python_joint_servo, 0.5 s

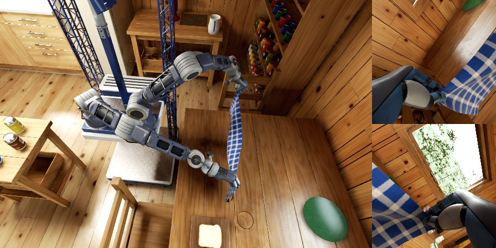R joints -52 72 39 40 -95 8 51, 559 644 271, 30 50 -81, 17 81 57, 0, tips 12 31 105, 18 41 105, 3 45 107, -10 38 102. L joints 94 41 -38 87 -111 -47 100, -27 706 271, 0 0 -100, -10 -99 0, 0, tips 14 -32 104, 18 -41 105, 3 -38 104, -10 -38 102. Torso joints 526. Camera 866 434 1116, -59 -3 -81, -9 100 2
right.servo_j([-0.905, 1.248, 0.675, 0.700, -1.664, 0.143, 0.882])
right.gripper.move(0.000)
right.move_thumb(0.012, 0.031, 0.105)
right.move_index(0.018, 0.041, 0.105)
right.move_middle(0.003, 0.045, 0.107)
right.move_ring(-0.010, 0.038, 0.102)
left.servo_j([1.641, 0.713, -0.665, 1.510, -1.934, -0.818, 1.754])
left.gripper.move(0.000)
left.move_thumb(0.014, -0.032, 0.104)
left.move_index(0.018, -0.041, 0.105)
left.move_middle(0.003, -0.038, 0.104)
left.move_ring(-0.010, -0.038, 0.102)
torso.move(0.526)

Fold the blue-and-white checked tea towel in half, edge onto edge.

right.servo_j([-0.906, 1.250, 0.678, 0.696, -1.656, 0.145, 0.870])
right.move_thumb(0.019, 0.076, 0.075)
right.move_index(0.015, 0.016, 0.089)
right.move_middle(0.004, 0.028, 0.097)
left.servo_j([1.642, 0.714, -0.665, 1.511, -1.932, -0.817, 1.751])
left.move_thumb(0.019, -0.071, 0.078)
left.move_index(0.014, -0.015, 0.089)
left.move_middle(0.005, -0.027, 0.097)
